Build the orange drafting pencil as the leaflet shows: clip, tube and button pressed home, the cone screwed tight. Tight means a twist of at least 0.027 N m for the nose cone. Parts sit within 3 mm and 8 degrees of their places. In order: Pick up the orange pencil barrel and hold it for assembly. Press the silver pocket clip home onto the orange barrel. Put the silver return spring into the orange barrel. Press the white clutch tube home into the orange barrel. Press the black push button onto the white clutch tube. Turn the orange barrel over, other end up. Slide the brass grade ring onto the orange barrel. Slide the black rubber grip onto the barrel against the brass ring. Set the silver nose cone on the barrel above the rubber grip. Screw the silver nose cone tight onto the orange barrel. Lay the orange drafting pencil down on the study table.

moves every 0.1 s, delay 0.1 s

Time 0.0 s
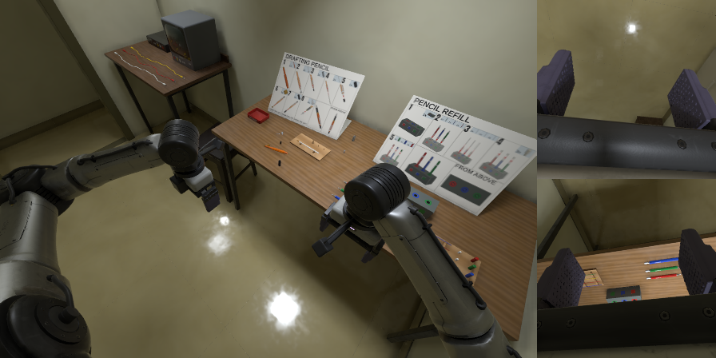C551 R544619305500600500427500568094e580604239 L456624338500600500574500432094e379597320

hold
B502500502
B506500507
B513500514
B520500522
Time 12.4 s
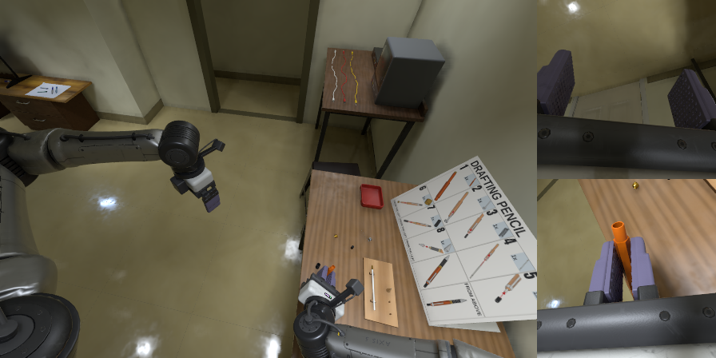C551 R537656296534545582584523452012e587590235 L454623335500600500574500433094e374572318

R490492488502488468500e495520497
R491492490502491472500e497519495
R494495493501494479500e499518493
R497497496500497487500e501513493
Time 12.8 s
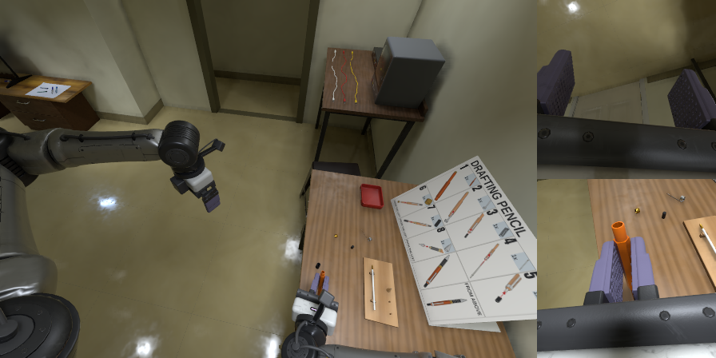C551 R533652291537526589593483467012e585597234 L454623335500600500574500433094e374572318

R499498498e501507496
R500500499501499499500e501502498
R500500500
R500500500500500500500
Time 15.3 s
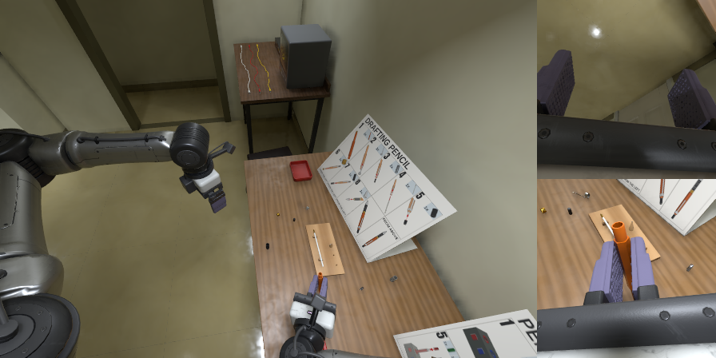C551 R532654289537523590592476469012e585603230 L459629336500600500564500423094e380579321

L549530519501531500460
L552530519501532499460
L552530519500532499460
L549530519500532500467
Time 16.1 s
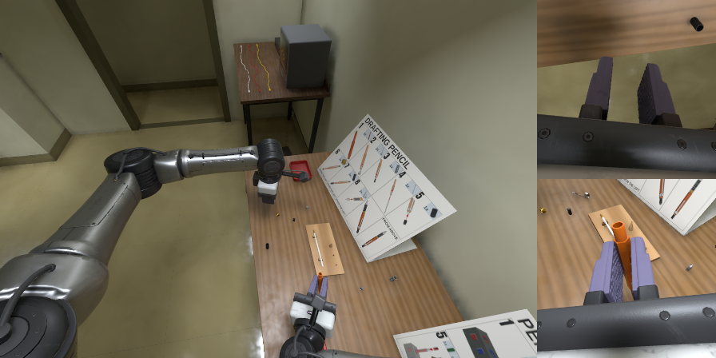C551 R532654289537523590592476469012e584603230 L502654352500600499476499403026e423603334

L551530519501532499500e559509495
L546527518501529499500
L540523516501526499500
L528517512502519500500
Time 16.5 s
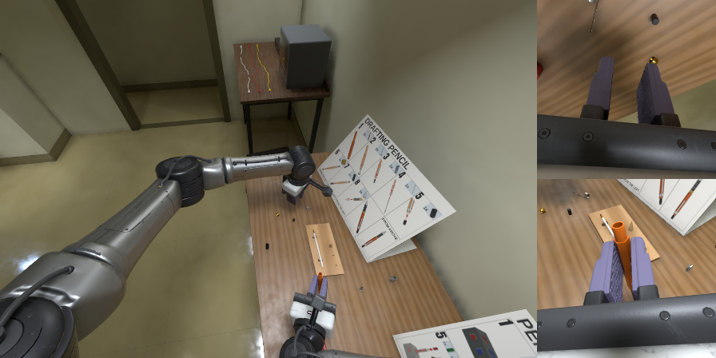C551 R532654289537523590592476468012e584603230 L523668361500600499434499425026e449607332

L518510507502511500500
L508504504501505499500
hold
L499500501500500500500
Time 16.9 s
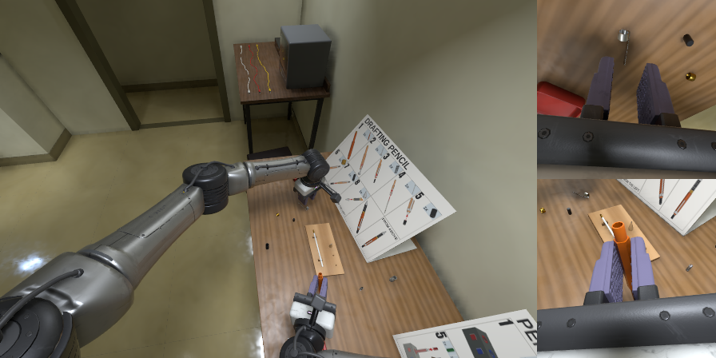C551 R532654289537523590592476469012e584603230 L532673364500600500420500440026e461608329

hold
hold
L502502498500499500497
L504506496
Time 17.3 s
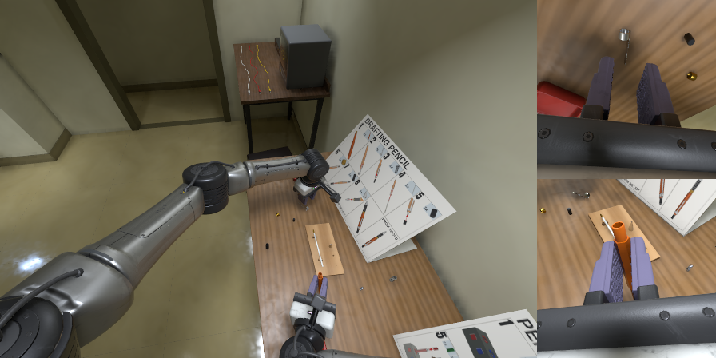C551 R532654289537523590592476469012e584603230 L532673364500600500420500440026e461608329

L507512492500498500500
L510517490500497500500
L509520491500497500500
L507520492
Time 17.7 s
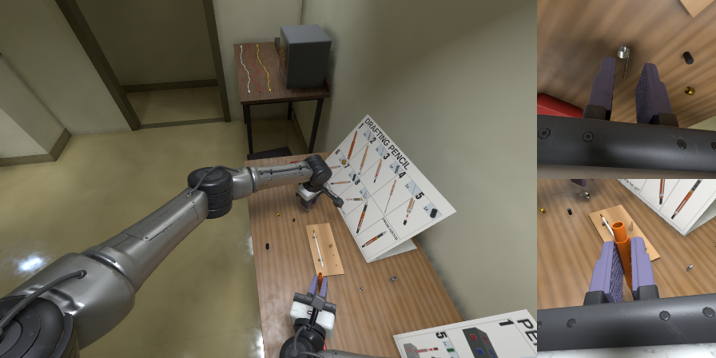C551 R532654289537523590592476469012e584603230 L535678361500600499422499438023e465611326

L504519496501499500500
L502517499
L501512500
L500506500
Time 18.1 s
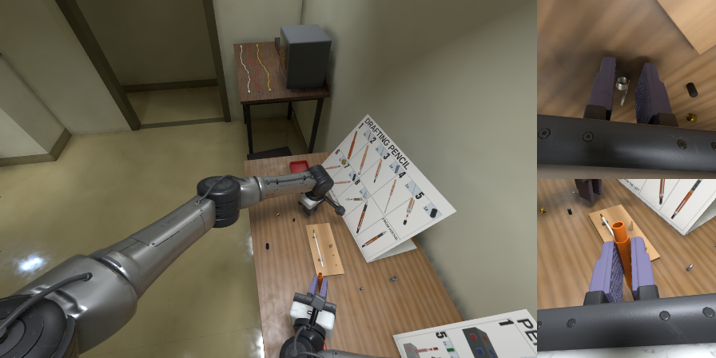C551 R532654289537523590592476469012e584603230 L537686359500600500423500436023e469614323

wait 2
L500500500500500500477
hold
L500501500
hold
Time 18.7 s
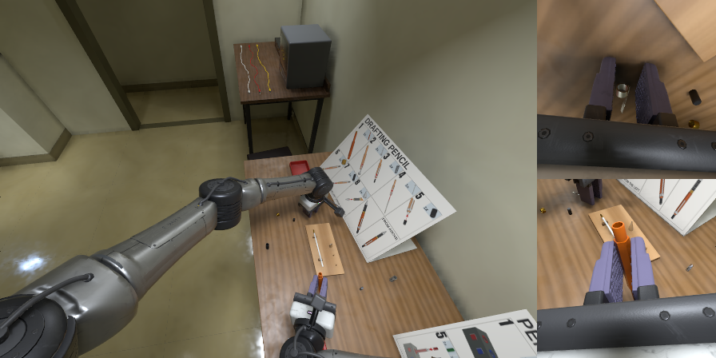C551 R532654289537523590592476469012e584603230 L537688359500600500423500436023e470615322

hold
hold
hold
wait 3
L500494500
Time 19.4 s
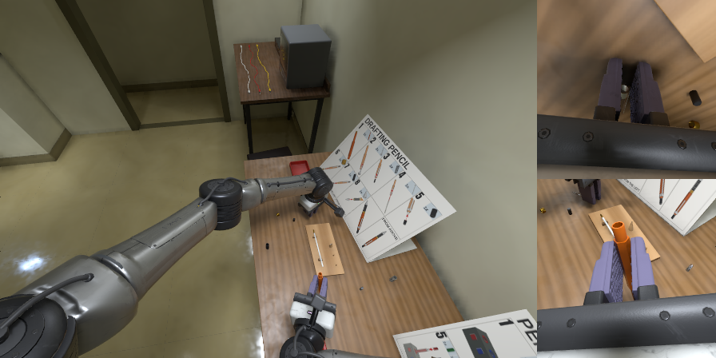C551 R532654289537523590592476469012e584603230 L537688359500600500423500436013e470615322

L500488499
L499478497498500498500
L499470493494500496500
L498462484488499491500e472491515
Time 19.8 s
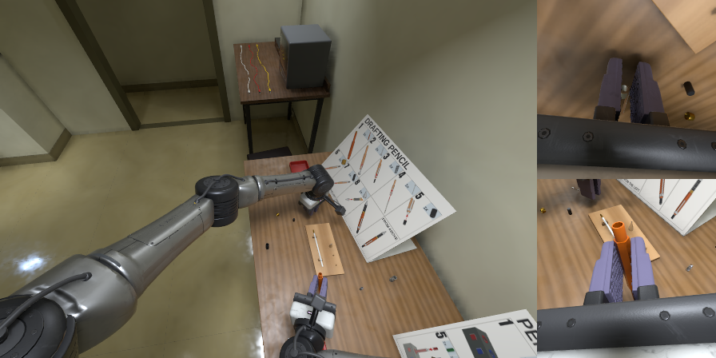C551 R532654289537523590592476469012e584603230 L537683358501600499423500436013e466614324

L497457473482499487500e464495514
L495456464476500482500e460502510
L495457458471500478500e459509504
L495455454467500476500e460513499
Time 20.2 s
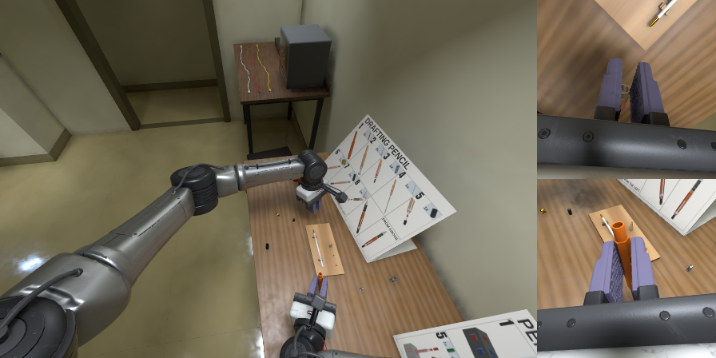C551 R532654289537523590592476469012e584603230 L536665348520595475423499436013e451612329

L494451452465500475500e462518494
L493448452465500475500
L493449451465500475500
L492454450465500474500
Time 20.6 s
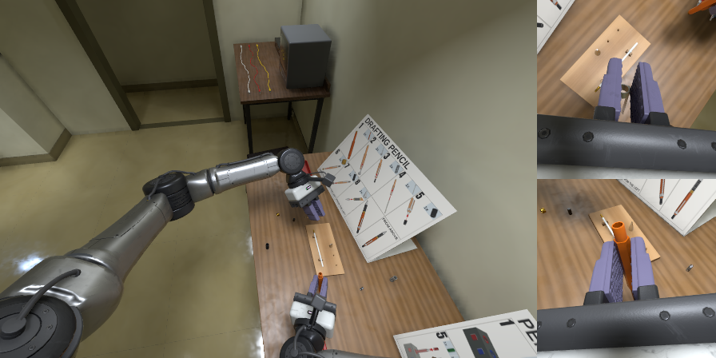C551 R532654289537523590592476469012e585603230 L534643327549559436423496436013e435619327

L490460449465500474500
L489471449466500475500
L489482452469500478500e487543456
L492496461476500483500e493536459
